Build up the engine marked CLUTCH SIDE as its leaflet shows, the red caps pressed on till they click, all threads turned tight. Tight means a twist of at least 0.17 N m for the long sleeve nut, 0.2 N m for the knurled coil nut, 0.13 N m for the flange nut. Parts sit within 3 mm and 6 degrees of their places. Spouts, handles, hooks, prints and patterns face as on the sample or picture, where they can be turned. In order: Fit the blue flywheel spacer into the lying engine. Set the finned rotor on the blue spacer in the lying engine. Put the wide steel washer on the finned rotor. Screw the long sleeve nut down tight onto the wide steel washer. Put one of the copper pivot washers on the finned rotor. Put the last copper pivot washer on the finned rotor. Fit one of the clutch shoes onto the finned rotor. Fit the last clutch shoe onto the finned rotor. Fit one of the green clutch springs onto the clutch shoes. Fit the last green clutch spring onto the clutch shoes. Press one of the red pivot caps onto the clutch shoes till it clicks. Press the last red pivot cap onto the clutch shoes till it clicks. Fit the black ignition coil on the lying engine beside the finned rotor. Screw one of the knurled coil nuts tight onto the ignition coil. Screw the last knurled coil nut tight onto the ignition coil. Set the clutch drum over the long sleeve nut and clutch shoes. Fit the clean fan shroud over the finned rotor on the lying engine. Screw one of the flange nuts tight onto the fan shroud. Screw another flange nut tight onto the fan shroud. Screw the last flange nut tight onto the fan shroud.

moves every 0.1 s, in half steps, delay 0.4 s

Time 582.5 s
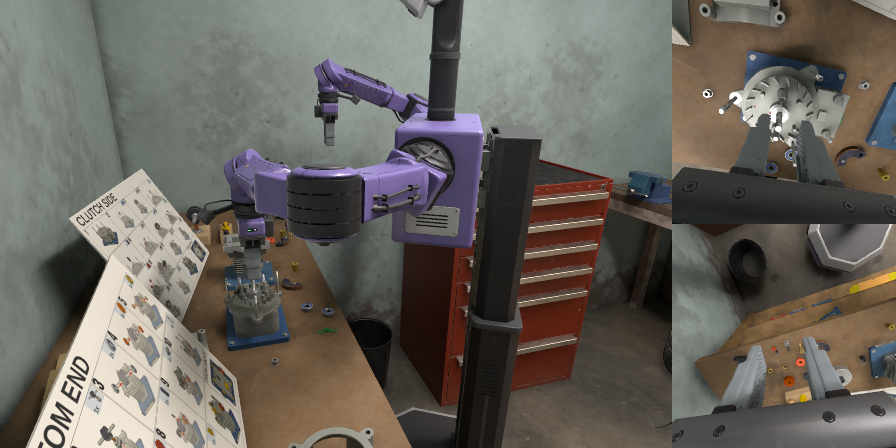C521 R491561597500600500514500401042e564536626 L455601450496600499466500594030e495539378

L476510635502444499500
L476510635502444501500
L476512635504446499500
L476512635504446501500e467492631
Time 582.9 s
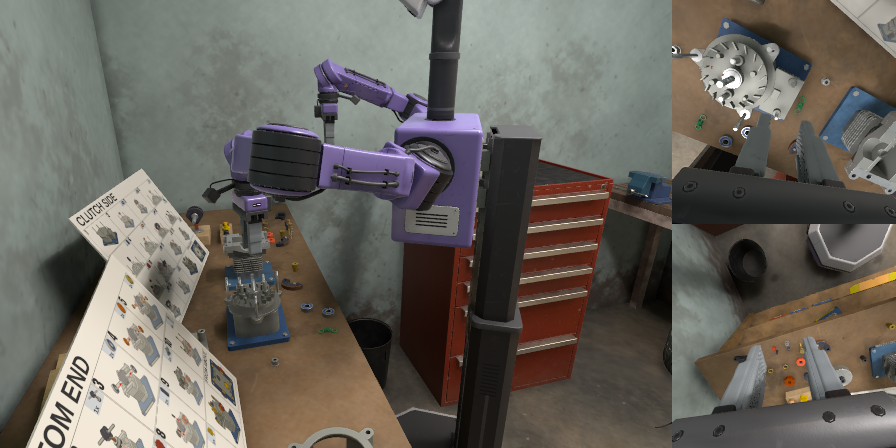C521 R490561598500600500514500401042e564536626 L450599471498600497440501580030e479530398

L476510635504446501500e475500633
L476510635502444501500e486506634
L474514633502444501500e495512638
L476530627502444501500e503526634
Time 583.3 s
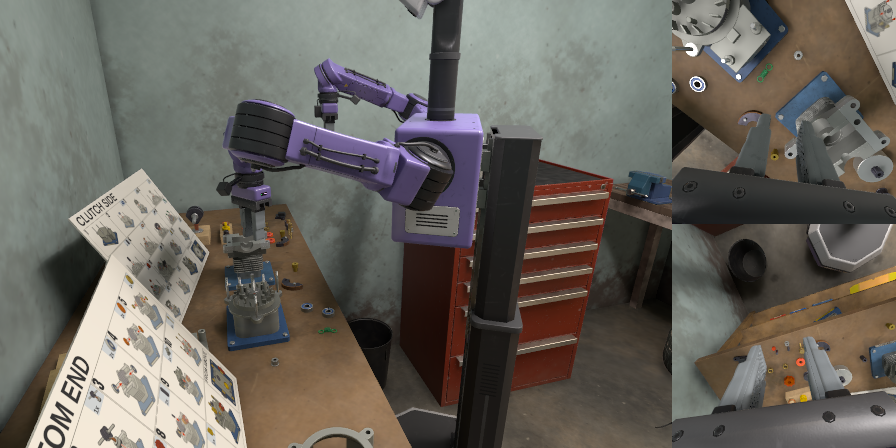C521 R490561597500600500514500401042e564536626 L446601495500600498417501556030e471525421

L477550616504444501500e507542620
L482582588504448501500
L486604557502458501500
L491606529502472501500
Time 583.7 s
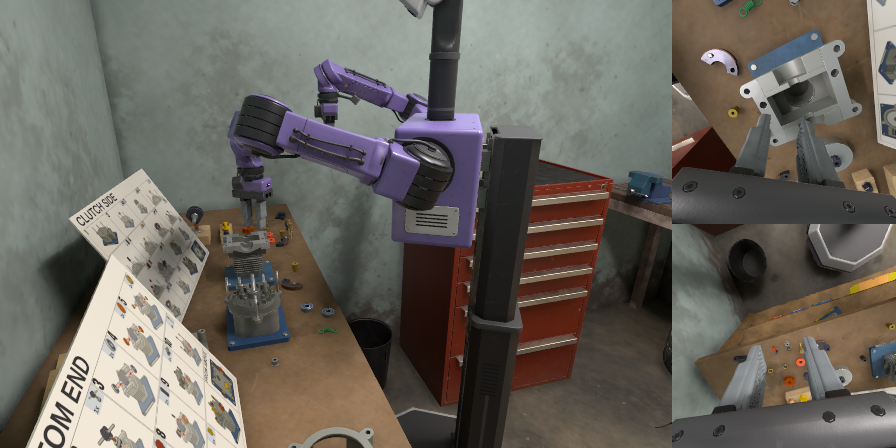C521 R490561597500600500514500401042e564536626 L442602515500600498404501529030e469526440

L495590512
L497556503
L500528500
hold
